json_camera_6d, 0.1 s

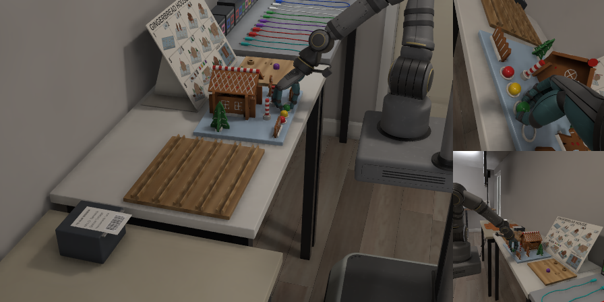R 180 -133 1924, 2 86 51, -97 15 -21, 16, tips 12 25 104, 18 54 105, 3 52 105. Base. Camera 1734, -2 -86 -51
{"arm": {"position": [0.180, -0.133, 1.924], "rotation": [0.253, 0.487, -0.836, -0.967, 0.147, -0.208], "gripper": 0.016, "thumb": [0.012, 0.025, 0.104], "index": [0.018, 0.054, 0.105], "middle": [0.003, 0.052, 0.105]}, "base": [0.000, 0.000, 0.000]}

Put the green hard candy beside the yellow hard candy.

{"arm": {"position": [0.180, -0.133, 1.925], "rotation": [0.253, 0.486, -0.837, -0.967, 0.149, -0.206], "gripper": 0.016, "thumb": [0.012, 0.024, 0.104], "index": [0.018, 0.055, 0.105], "middle": [0.003, 0.053, 0.105]}, "base": [0.000, 0.000, 0.000]}
